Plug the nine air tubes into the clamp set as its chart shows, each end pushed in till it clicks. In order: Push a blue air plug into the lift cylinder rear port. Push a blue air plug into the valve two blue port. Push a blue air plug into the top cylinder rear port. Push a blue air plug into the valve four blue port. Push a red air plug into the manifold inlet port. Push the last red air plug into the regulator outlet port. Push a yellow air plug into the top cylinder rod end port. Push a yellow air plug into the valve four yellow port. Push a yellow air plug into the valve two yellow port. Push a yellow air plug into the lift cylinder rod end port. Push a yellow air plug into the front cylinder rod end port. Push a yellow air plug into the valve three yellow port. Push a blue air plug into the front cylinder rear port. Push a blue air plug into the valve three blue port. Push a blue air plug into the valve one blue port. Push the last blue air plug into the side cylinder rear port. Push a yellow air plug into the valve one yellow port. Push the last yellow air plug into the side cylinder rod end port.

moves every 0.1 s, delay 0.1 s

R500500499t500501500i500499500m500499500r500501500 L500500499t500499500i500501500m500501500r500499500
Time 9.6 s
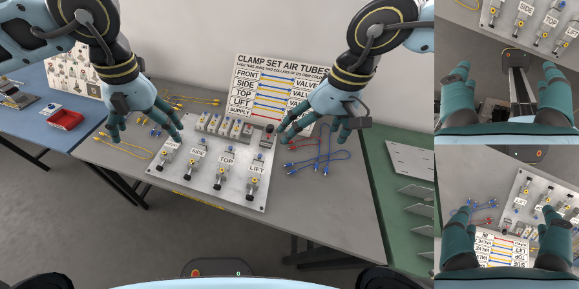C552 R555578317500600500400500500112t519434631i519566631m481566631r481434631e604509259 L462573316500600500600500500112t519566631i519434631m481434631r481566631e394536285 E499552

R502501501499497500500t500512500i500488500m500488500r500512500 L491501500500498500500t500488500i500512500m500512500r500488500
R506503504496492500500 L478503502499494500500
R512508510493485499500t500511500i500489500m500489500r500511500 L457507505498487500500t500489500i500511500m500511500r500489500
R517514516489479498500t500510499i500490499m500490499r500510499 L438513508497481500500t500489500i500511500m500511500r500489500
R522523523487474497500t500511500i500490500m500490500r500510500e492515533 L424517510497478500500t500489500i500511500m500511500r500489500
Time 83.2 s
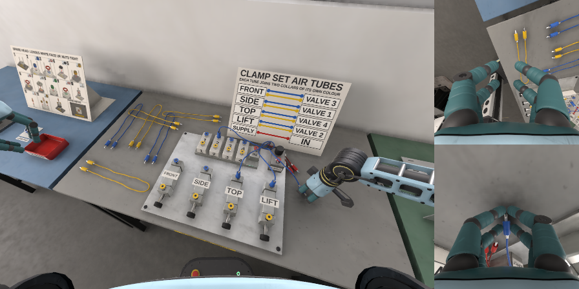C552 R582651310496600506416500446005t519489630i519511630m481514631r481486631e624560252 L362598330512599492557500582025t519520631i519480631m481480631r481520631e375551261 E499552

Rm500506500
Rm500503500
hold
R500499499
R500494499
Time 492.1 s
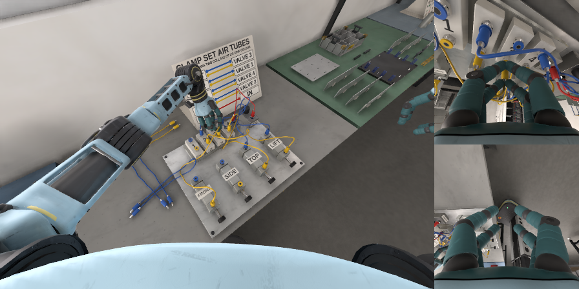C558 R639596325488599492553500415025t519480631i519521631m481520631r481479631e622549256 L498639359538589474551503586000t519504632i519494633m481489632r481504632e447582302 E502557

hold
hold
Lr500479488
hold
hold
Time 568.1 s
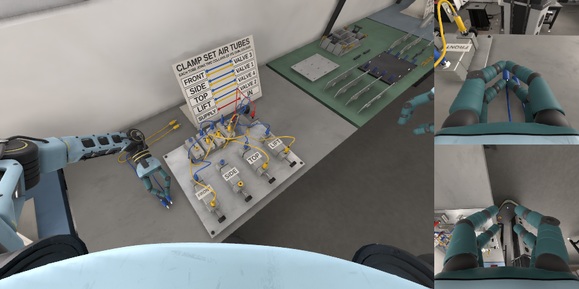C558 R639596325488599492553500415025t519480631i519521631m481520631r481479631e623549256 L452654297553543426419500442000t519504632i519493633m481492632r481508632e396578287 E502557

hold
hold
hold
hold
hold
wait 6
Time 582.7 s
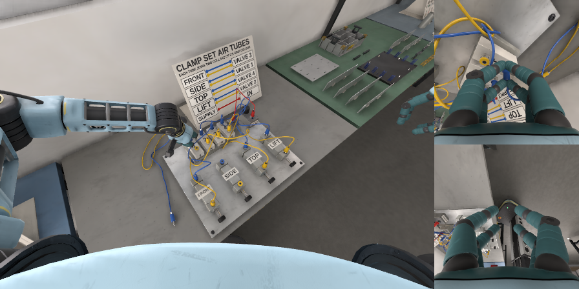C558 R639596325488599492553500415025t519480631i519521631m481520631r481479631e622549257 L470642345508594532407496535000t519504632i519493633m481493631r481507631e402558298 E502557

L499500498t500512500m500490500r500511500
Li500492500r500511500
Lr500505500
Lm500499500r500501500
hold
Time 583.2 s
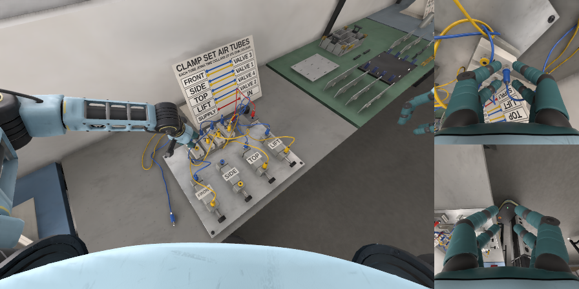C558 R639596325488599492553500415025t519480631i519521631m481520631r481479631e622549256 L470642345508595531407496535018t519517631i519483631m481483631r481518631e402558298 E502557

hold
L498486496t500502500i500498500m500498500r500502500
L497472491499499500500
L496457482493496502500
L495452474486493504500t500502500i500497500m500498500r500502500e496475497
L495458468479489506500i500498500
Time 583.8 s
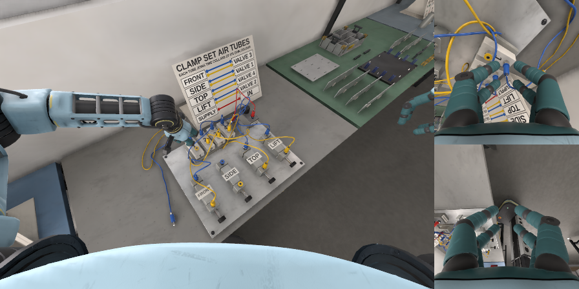C558 R639596325488599492553500415025t519480631i519521631m481520631r481479631e623549256 L470633342506596528406497533022t519519631i519481631m481481631r481519631e400555297 E502557

L495468465473487506500
L495477461470485506500
L494483457469485505500
L492489452468484504500
L491494448468484502500
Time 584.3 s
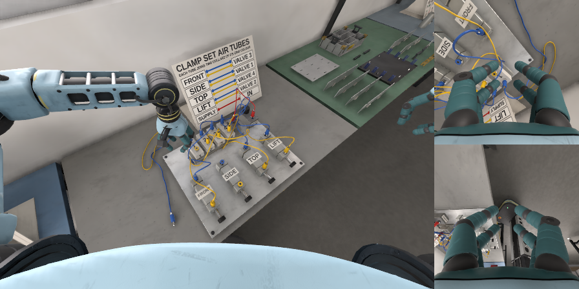C558 R639596325488599492553500415025t519480631i519521631m481520631r481479631e622549256 L467621324496599488401498513025t519520631i519480631m481480631r481520631e401549298 E502557

L490500444468484501500
L489505443468484499500
L489511444468485498500
L488517446468484497500
L488523450469484496500
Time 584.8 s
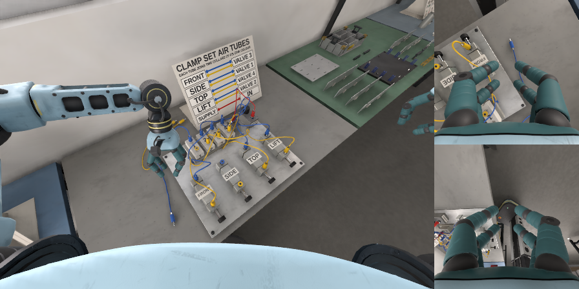C558 R639596325488599492553500415025t519480631i519521631m481520631r481479631e622549256 L463622303502586450400499494025t519520631i519480631m481480631r481520631e397553295 E502557

L488527454469484494500e486525485
L489531461469484493500
L490534467470484492500
L492539473474486492500
L493543478480488493500
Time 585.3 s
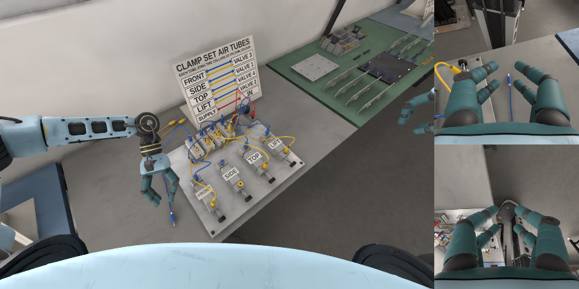C558 R639596325488599492553500415025t519480631i519521631m481520631r481479631e623549256 L459633285523556420404499471025t519520631i519480631m481480631r481520631e392564290 E502557

L494542484488493495500
L496535490
L498522495499499499500
L499511498
hold
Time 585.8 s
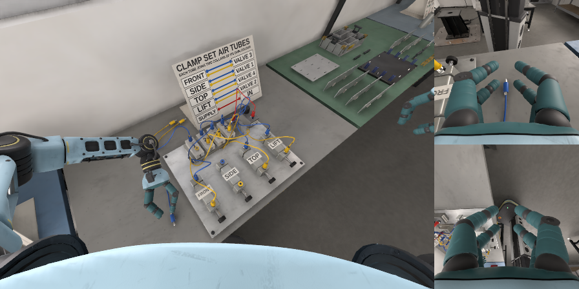C558 R639596325488599492553500415025t519480631i519521631m481520631r481479631e623549256 L458647280533542415407500464025t519520631i519480631m481480631r481520631e395575288 E502557

hold
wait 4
L500500500
hold
hold
hold
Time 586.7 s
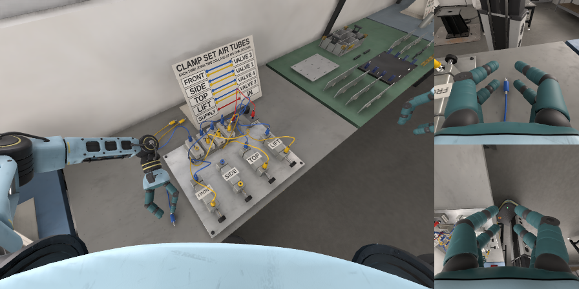C558 R639596325488599492553500415025t519480631i519521631m481520631r481479631e623549256 L458648281533543416407500464025t519520631i519480631m481480631r481520631e395575288 E502557

hold
L499511500t500497499i500504499m500503499r500497499
L498521501500501500500t500490497i500514496m500513496r500487496
L498529500t500496499i500505499m500504499r500496499
L499529500t500491497i500514495m500514495r500486495
L499525499t500503502i500495502m500496502r500504502
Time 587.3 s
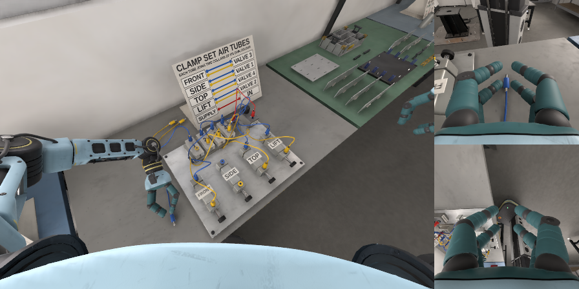C558 R639596325488599492553500415025t519480631i519521631m481520631r481479631e623549257 L458653281532542415407500464010t519514629i519488629m481487629r481513629e398578289 E502557

L499520499
L499513499t500505502i500492503
L499508499r500504502
hold
L499502499
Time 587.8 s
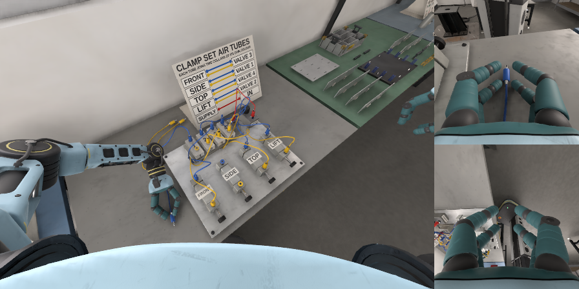C558 R639596325488599492553500415025t519480631i519521631m481520631r481479631e623549256 L458661281532542415407500464017t519517631i519484631m481484630r481516630e402583290 E502557

hold
Lm500498501
Lr500501501
hold
Lt500495500i500505500m500503501r500496501
Lm500504500r500496500
L499502499t500495500m500504500r500495500
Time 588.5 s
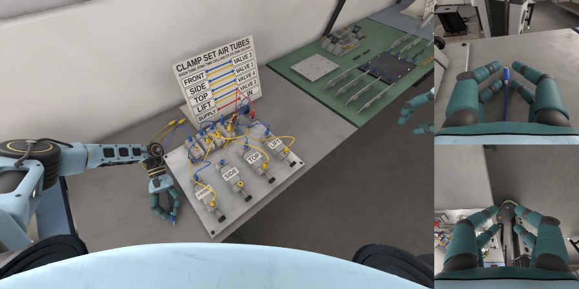C558 R639596325488599492553500415025t519480631i519521631m481520631r481479631e622549257 L458661281532542415406500465014t519515631i519485631m481484631r481516631e402583290 E502557

Lt500495500i500505500m500506500r500494500
Lt500495500i500505500r500493499
Lt500495500m500506500r500493499
Lt500495500i500505500m500507499r500492499
Lt500496500i500505500m500507499r500493499
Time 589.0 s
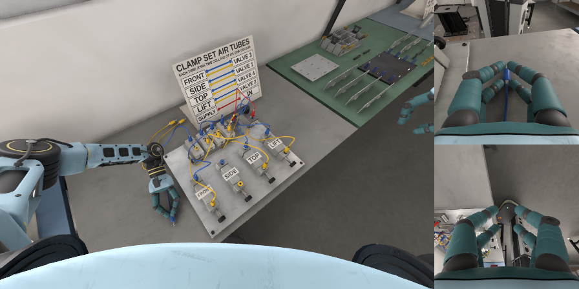C558 R639596325488599492553500415025t519480631i519521631m481520631r481479631e622549257 L458661281532542415407500464000t519507631i519492631m481488632r481511631e402583290 E502557

Lm500507499r500494500
Lt500498499i500503499m500504498r500497499
L498500498t500493497i500510495m500511495r500491496
L498495498t500488494i500516491m500518491r500485492
L498488498t500486493i500521489m500523489r500481490
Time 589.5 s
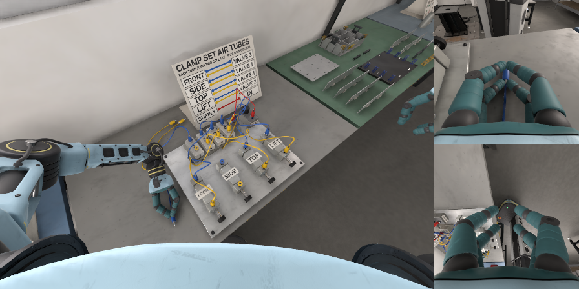C558 R639596325488599492553500415025t519480631i519521631m481520631r481479631e622549257 L458660281532542415407500464000t519505631i519494631m481490632r481507631e401583290 E502557

L499479499i500520489r500481489
L500478498
L499484499
hold
hold
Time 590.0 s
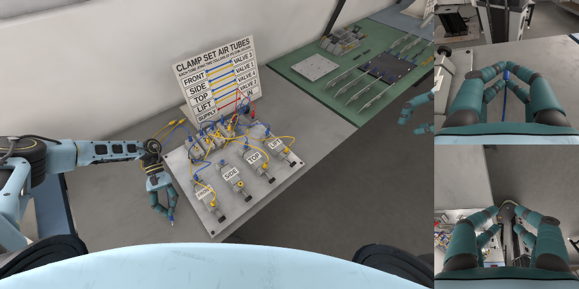C558 R639596325488599492553500415025t519480631i519521631m481520631r481479631e622549257 L458654281532543416407500464000t519504631i519494631m481491632r481507631e398579289 E502557

hold
hold
hold
hold
hold
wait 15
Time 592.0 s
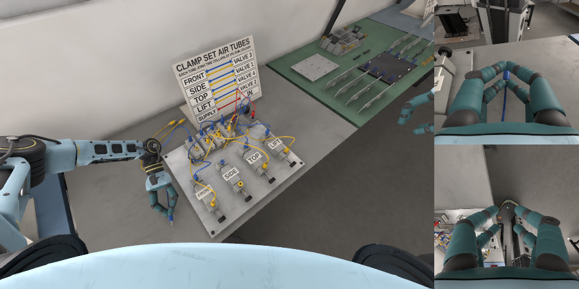C558 R639596325488599492553500415025t519480631i519521631m481520631r481479631e623549256 L458654281532542415407500464000t519504631i519494631m481491632r481507631e398579289 E502557

hold
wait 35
L500492499
L500482499
L501463501
L503448502501501500500
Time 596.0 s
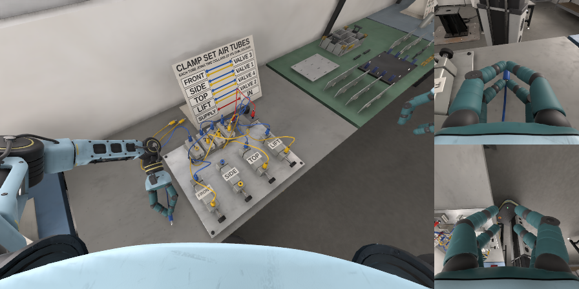C558 R639596325488599492553500415025t519480631i519521631m481520631r481479631e623549256 L458652281532543415407500464000t519504631i519494631m481491632r481507631e397578289 E502557

L508442506506504502500
L513445509511508504500
L517455511516512505500
L519465512519514505500e512472518
L520473512521515505500e515473519
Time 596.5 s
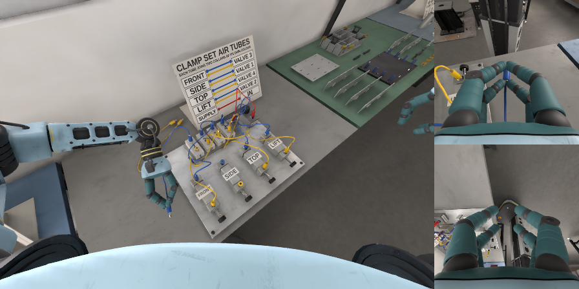C558 R639596325488599492553500415025t519480631i519521631m481520631r481479631e623549257 L462631284525553419404500471000t519504631i519494631m481491632r481507631e393566289 E502557

L522478514522515504500e519476520
L523481516523515503500
L525483518523515502500
L526484520523515501500
L527486521523515501500
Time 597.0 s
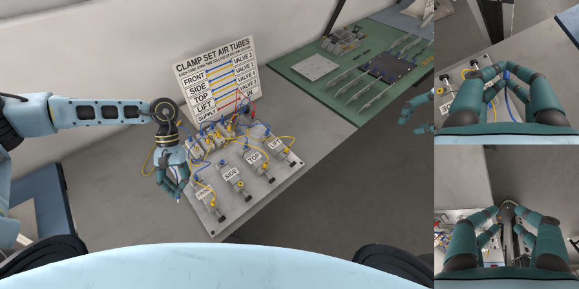C558 R639596325488599492553500415025t519480631i519521631m481520631r481479631e622549256 L471622291505577437400500493000t519504631i519494631m481491632r481507631e400556297 E502557

L527489522524515499500
L527491523524515498500
L527494524524515497500
L527495524523515496500
L526497523523515495500
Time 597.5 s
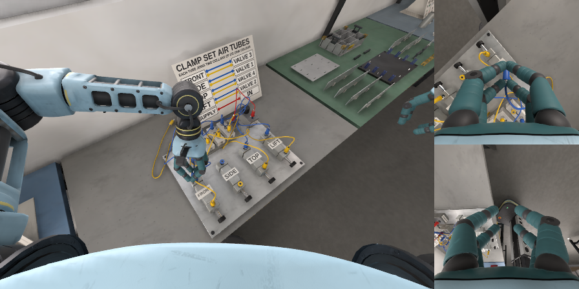C558 R639596325488599492553500415025t519480631i519521631m481520631r481479631e622549256 L483618302495595469401500517000t519504631i519494631m481491632r481507631e414548304 E502557

L525499522523515494500
L522501521523516493500
L520503520523516492500m500521489r500481490
L518504519522515491500i500519490
L516505517522515490500t500491496i500513494m500513494r500488495
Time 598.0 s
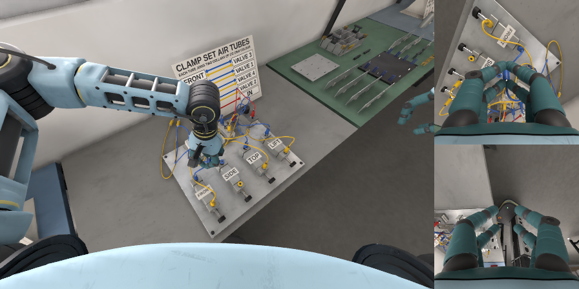C558 R639596325488599492553500415025t519480631i519521631m481520631r481479631e622549256 L494618312500600501408500539000t519504631i519494631m481493631r481506630e419545306 E502557

L514508516521515489500t500494498i500509496m500509496r500493497
L512511515520515488500
L510519513516512490500m500509496
L508525510511508493500e499514501
L505527506506504496500r500492497e503515502
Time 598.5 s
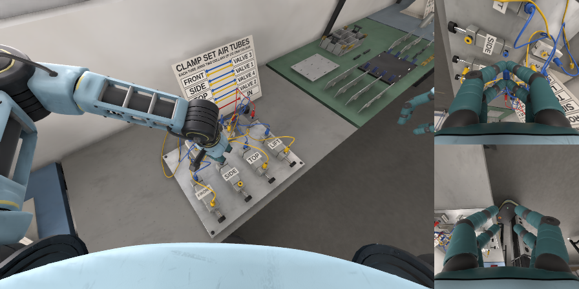C558 R639596325488599492553500415025t519480631i519521631m481520631r481479631e622549256 L500622319516596525417500555000t519505631i519493631m481492631r481506631e418547306 E502557

L502524502503502498500e504512502
L500516500
hold
hold
hold
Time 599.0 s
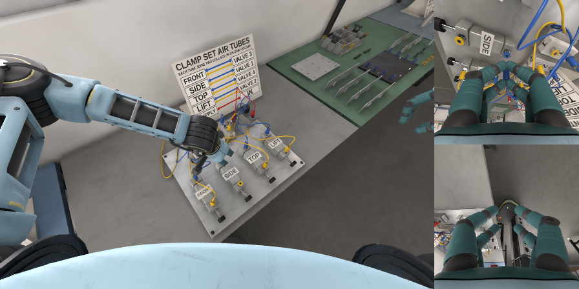C558 R639595325488599492553500415025t519480631i519521631m481520631r481479631e622548256 L502630321521593529419500558000t519505632i519493631m481492632r481506631e419550306 E502557

hold
hold
L498509499502500500500
Re499500501 L497517498504500500500e501516501
L497521497e500521500
L498519498e499523499
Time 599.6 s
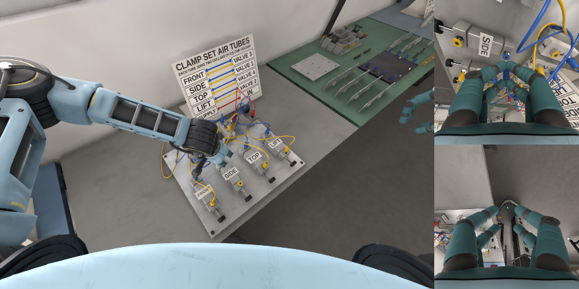C558 R639595325488599492553500415025t519480631i519521631m481520631r481479631e622548256 L501633321521593531419499558000t519505632i519493631m481492632r481506631e419554306 E502557

L498514499
L499511499
L499509499
L499508499e500510499
L499505499e499508499
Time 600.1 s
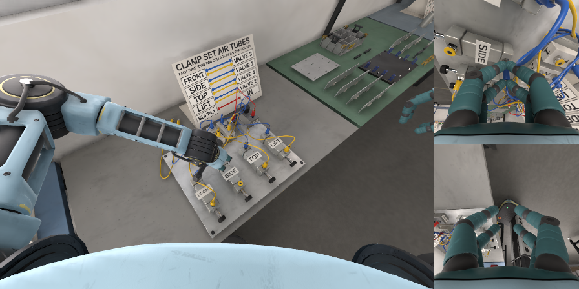C558 R639595325488599492553500415025t519480631i519521631m481520631r481479631e622548256 L501638321521592532419498558000t519505632i519493631m481492632r481506631e419559306 E502557

Le499507499
hold
hold
hold
L499506499
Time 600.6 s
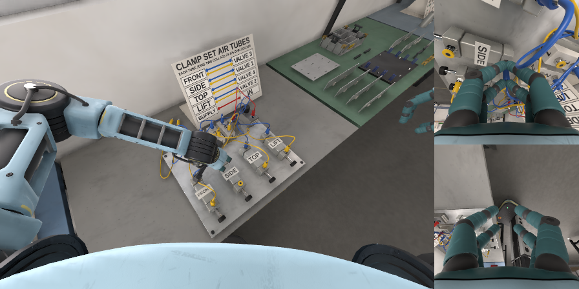C558 R639595325488599492553500415025t519480631i519521631m481520631r481479631e622548257 L501639321521592532419498558000t519505632i519493631m481492632r481506631e418561306 E502557

L499511499
L499515498
L499517498e501515498
L499515499
L498511499
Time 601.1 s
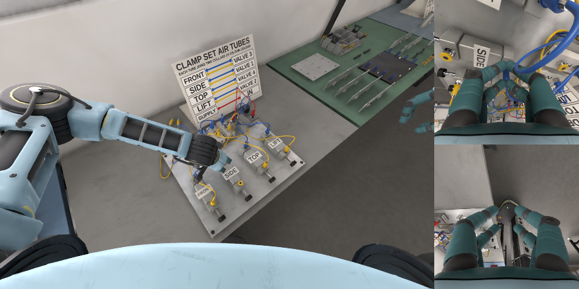C558 R639595325488599492553500415025t519480631i519521631m481520631r481479631e622548257 L502642321521592533419498558000t519505632i519493631m481492631r481506630e419563306 E502557

L498505499
L498500499e499504499
L498499499t500498498i500505497m500505498r500497499e499504499
Lt500506499i500496499m500497499r500505500e500504499
Lt500511500i500490500m500492500r500510501
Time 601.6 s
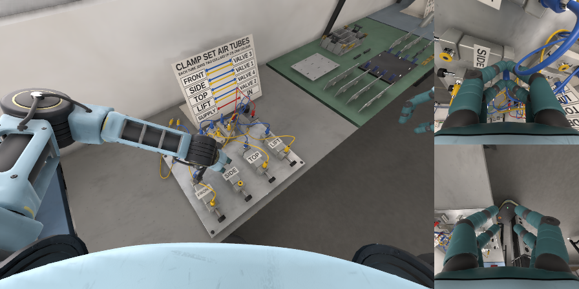C558 R639595325488599492553500415025t519480631i519521631m481520631r481479631e622548257 L501642321521592533419498558000t519505631i519493631m481492631r481506630e417565305 E502557

Lt500511500m500491500r500511501
Lm500491500r500509500
Lm500496500r500504500
Lm500499500
hold
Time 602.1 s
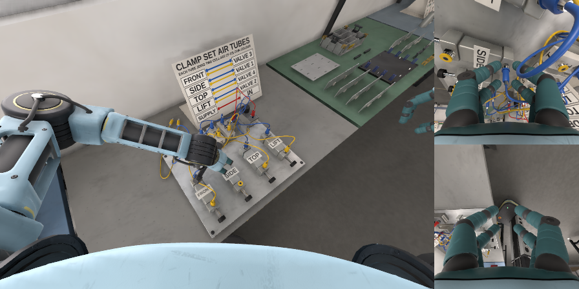C558 R639595325488599492553500415025t519480631i519521631m481520631r481479631e622548256 L501642321521592532419498558017t519517631i519484631m481482631r481517631e418565305 E502557

hold
L497486497t500502500i500498499m500498500r500502500
L494473495500501500500i500498500
L490461497498506502500i500498500
L485460502496513504500t500503500i500497500m500497500r500503500
L484466507493520506500t500502500i500497500m500498500
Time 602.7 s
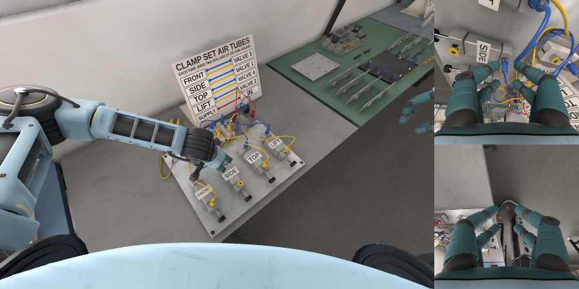C558 R639595325488599492553500415025t519480631i519521631m481520631r481479631e622548256 L499632320521593530422498563022t519519631i519481631m481481631r481519631e413560304 E502557

L484475511492524508500
L485482514491527510500
Re499500501 L485486516491528511500e503484502
L485488518492529511500e507486503
L484489520493529512500
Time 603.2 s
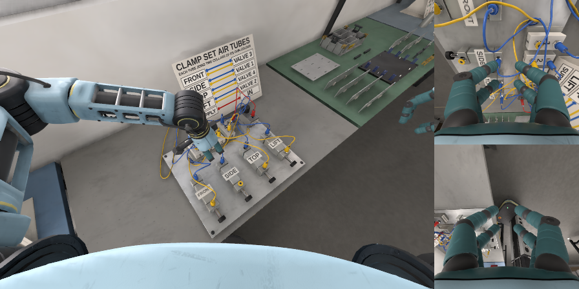C558 R639595325488599492553500415025t519480631i519521631m481520631r481479631e622548256 L492624326515598511451498587026t519521631i519479631m481479631r481521631e411552303 E502557

L483490521494530513500
L482491523495530513500
L482492524497530514500
L482493526498530514500
L481494527500530514500
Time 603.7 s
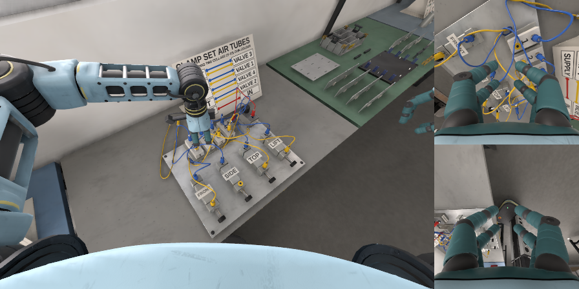C558 R639595325488599492553500415025t519480631i519521631m481520631r481479631e622548256 L486621335501600501488499599026t519521631i519479631m481479631r481521631e416549305 E502557

L481495527501530514500
L480497528502530514500
L480498528503530515500
L479499529505530514500
L479500528506530514500
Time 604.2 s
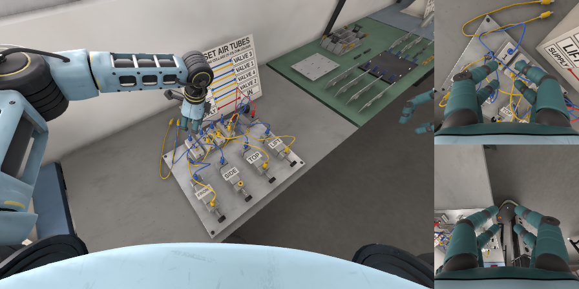C558 R639595325488599492553500415025t519480631i519521631m481520631r481479631e622548256 L478619347482598506531500595026t519521631i519479631m481479631r481521631e422547307 E502557

L480502528508530513500
L480504527508530513500
L480506527509530511500
L480507526510530511500
L481508525512531510500
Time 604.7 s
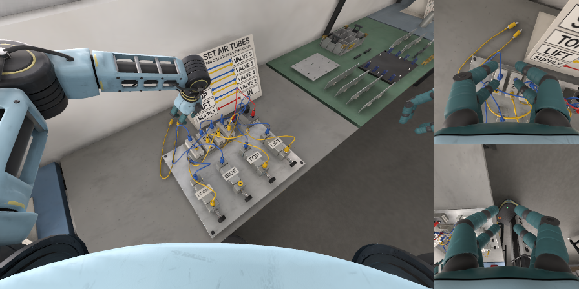C558 R639595325488599492553500415025t519480631i519521631m481520631r481479631e622548256 L470621359472592526568500573026t519521631i519479631m481479631r481521631e423546307 E502557

L482509523513531509500
L482511522513531507500e482498494
L482512521513530506500
L483514519514530505500
L484514517514530504500
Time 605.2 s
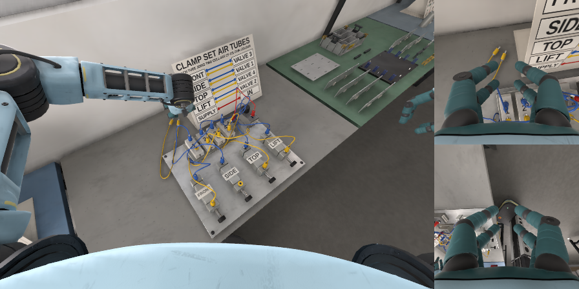C558 R639595325488599492553500415025t519480631i519521631m481520631r481479631e622548256 L463625370478582553593500538026t519521631i519479631m481479631r481521631e417545305 E502557

L485516514514531503500
L486516513514531501500
L488517510515531500500e465526482
Re499503502 L489517509515530499500e464535478
L491516505513526498500e466540476
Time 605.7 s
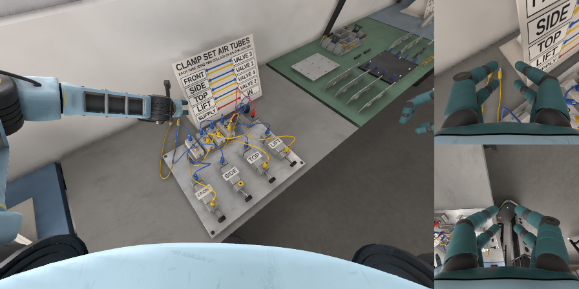C558 R639594325488599492553500415025t519480631i519521631m481520631r481479631e622548256 L458631378506568573600500492026t519521631i519479631m481479631r481521631e403552299 E502557

L493513504510522497500e469551471
L493512502508518497500e474557467
L490511503507515498500e480556467
L488518505508513498500e490551471
L488526506507513497500e499544478
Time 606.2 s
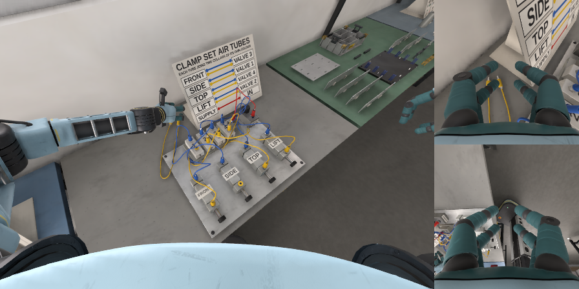C558 R639595325488599492553500415025t519480631i519521631m481520631r481479631e623548256 L457636380526560576595500468026t519521631i519479631m481479631r481521631e394569290 E502557

L490530504506509497500e505537485
L494526502e507528490
L497517499e506519494
Le504510497
hold
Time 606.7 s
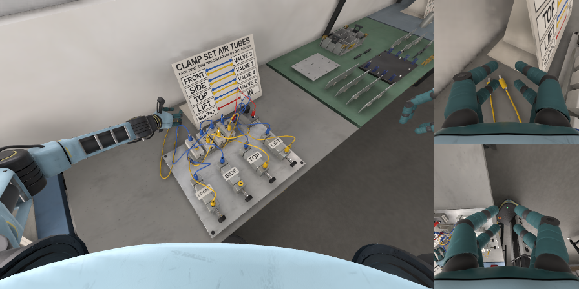C558 R639595325488599492553500415025t519480631i519521631m481520631r481479631e623548256 L454646382535555576591500458026t519521631i519479631m481479631r481521631e395583283 E502557

L500500499500500500500
hold
hold
L499499499
L499505499t500498499i500504499m500503499r500497499
L499517499t500493498i500511497m500510497r500490497
